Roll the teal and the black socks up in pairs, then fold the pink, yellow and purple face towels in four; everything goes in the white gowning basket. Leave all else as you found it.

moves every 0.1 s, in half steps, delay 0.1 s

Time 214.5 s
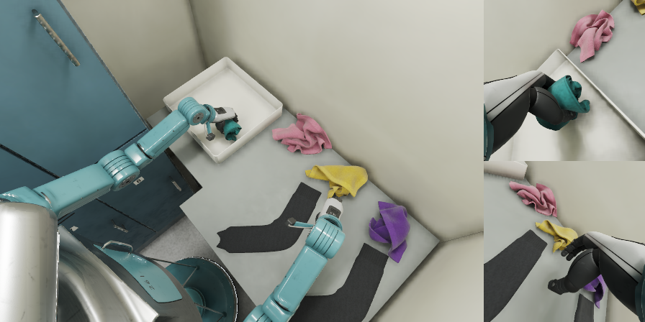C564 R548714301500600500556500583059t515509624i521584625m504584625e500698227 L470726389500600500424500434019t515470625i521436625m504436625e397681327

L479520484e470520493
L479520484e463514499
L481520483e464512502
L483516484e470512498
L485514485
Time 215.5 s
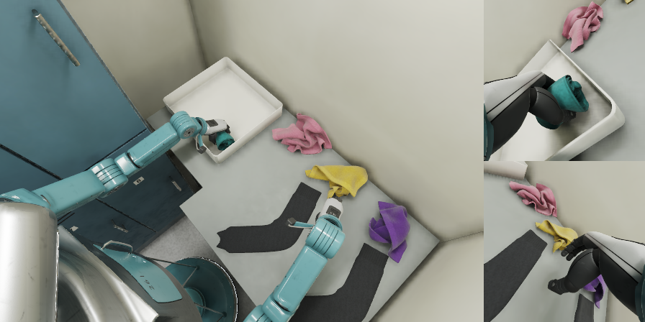C564 R548714301500600500556500583059t515509624i521584625m504584625e500698227 L462733382500600500425500434019t515470625i521436625m504436625e385688325

hold
hold
L501498498499500502500
L499500497496500505500
L497500497492500509500
L497500497490502513500
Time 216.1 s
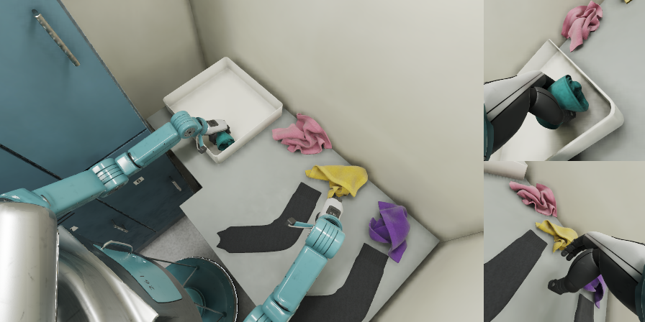C564 R548714301500600500556500583059t515509624i521584625m504584625e500698227 L462734382498600498425498434019t515470625i521436625m504436625e386688325

L495500496487502514500
L495500496486500516500
L495502496486500516500
L497500497487500514500
L497500497491500511500
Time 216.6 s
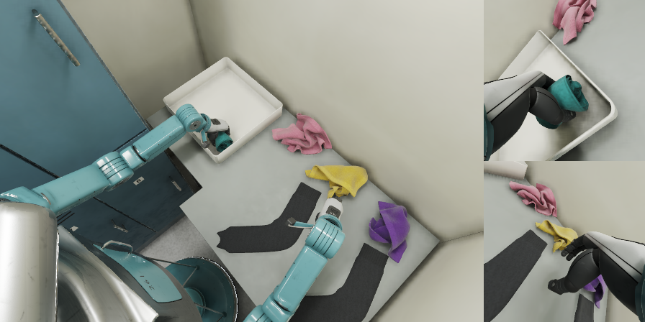C564 R548714301500600500556500583059t515509624i521584625m504584625e500698227 L461734380485598487425480436019t515470625i521436625m504436625e392682328

L499500497494500508500
hold
hold
hold
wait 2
L501500503501500498500
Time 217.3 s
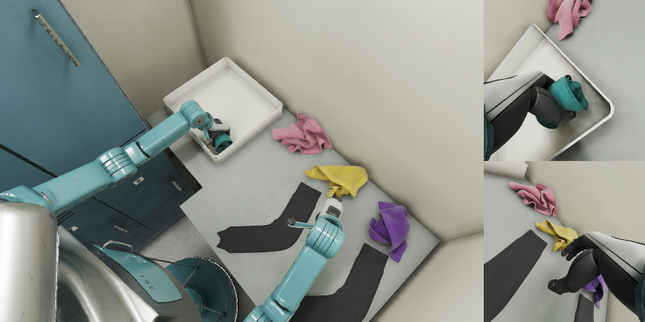C564 R548714301500600500556500583059t515509624i521584625m504584625e500698227 L460734379479596483427473437019t515470625i521436625m504436625e395679329

L502500505504500495500t500504500i500496501m500495501
L502500505505498493500t500518501i500482502m500482502
L503500503504498495500t500530500i500470500m500472501
L504502502504500495500t500529499i500470499
L504506502504502495500i500475497m500477498
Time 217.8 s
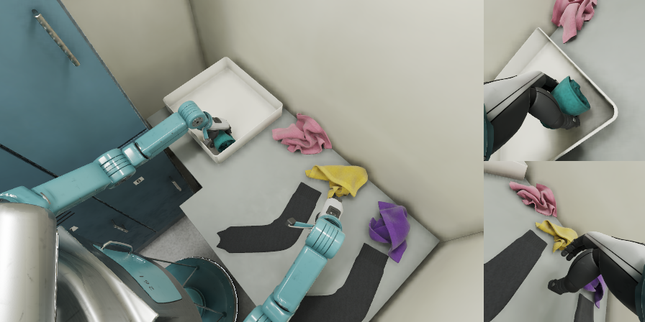C564 R548714300500600500556500583059t515509624i521584625m504584625e500698227 L461733381484598486426478436061t515492626i521415627m504417626e394680329

L503508503504500495500t500508499i500483497m500480498
L503506503504500495500i500489497m500483498
L501504503504500495500m500488499
L503504503504500495500i500504501m500494499
L503502503502500495500i500508502m500499500
